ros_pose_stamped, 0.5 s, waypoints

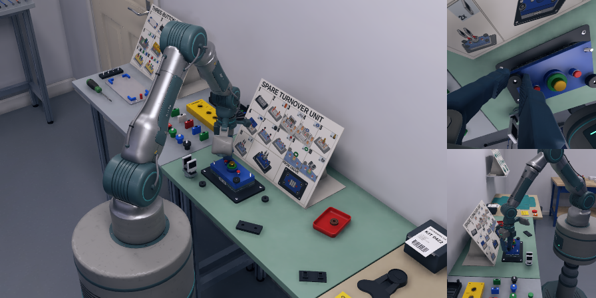R 542 119 926, 0 -1 -100, -79 -61 1, 23. Base. Camera -745 -1081 2218, 59 56 -58, 68 -74 -2
pose: {position: {x: 0.5416, y: 0.1195, z: 0.9264}, orientation: {x: 0.897, y: -0.442, z: 0.000, w: 0.005}}
gripper: {position: 0.0233}
base: {forward: 0.0000, left: 0.0000, turn_left: 0.000}

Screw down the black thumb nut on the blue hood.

pose: {position: {x: 0.5419, y: 0.1326, z: 0.9260}, orientation: {x: 0.494, y: -0.869, z: 0.000, w: 0.004}}
gripper: {position: 0.0005}
base: {forward: 0.0000, left: -0.0001, turn_left: 0.000}
